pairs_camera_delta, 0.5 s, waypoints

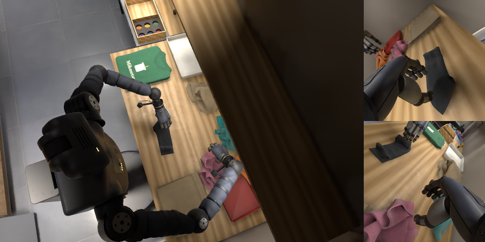R 184 200 1240, -7 31 95, -45 -86 25, 55, tips 15 12 124, 21 81 125, 4 82 125, -12 82 122, -28 84 109. L -129 17 1350, -4 40 92, -43 -83 35, 43, tips 15 -18 124, 21 -76 125, 4 -76 125, -12 -77 122, -28 -79 109. Base. Camera 2136, 7 -31 -95

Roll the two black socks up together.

R: position x=+3 y=+0 z=-1 rotation rx=+0.0 ry=-0.1 rz=-0.4 grip=+1 thumb thumb_x=+0 thumb_y=+0 thumb_z=+0 index index_x=+0 index_y=+0 index_z=+0 middle middle_x=+0 middle_y=+0 middle_z=+0 ring ring_x=+0 ring_y=+0 ring_z=+0 little little_x=+0 little_y=+0 little_z=+0 | L: position x=-17 y=-10 z=+17 rotation rx=-0.8 ry=-4.1 rz=-16.5 grip=+1 thumb thumb_x=+0 thumb_y=+0 thumb_z=+1 index index_x=+0 index_y=+0 index_z=+0 middle middle_x=+0 middle_y=+0 middle_z=+0 ring ring_x=+0 ring_y=+0 ring_z=+0 little little_x=+0 little_y=+1 little_z=+0
